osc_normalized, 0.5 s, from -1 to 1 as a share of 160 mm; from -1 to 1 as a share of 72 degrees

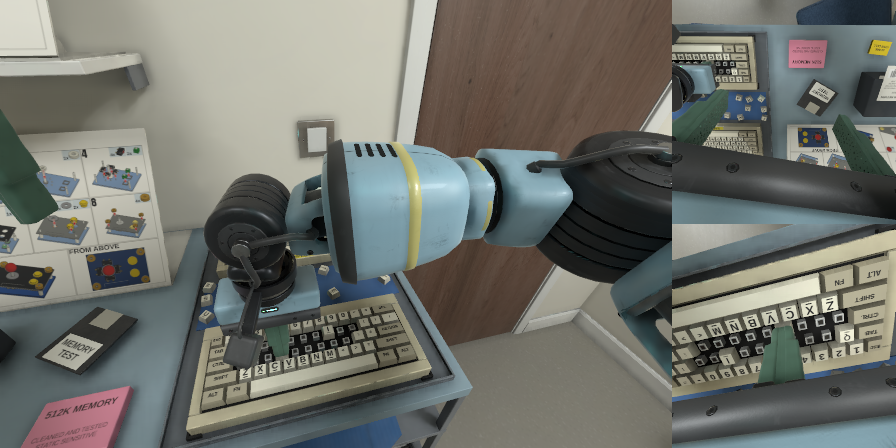R 408 77 52, 0 0 -100, -22 98 0, 0. L 353 263 313, 0 0 -100, 0 100 0, 110. Camera 199 0 401, 82 0 -57, 0 -100 0

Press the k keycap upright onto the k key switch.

[0.525, -0.409, 0.021, 0.000, -0.002, -0.631, 0.55, 0.001, -0.001, 0.000, 0.000, 0.000, 0.000, -1.00]
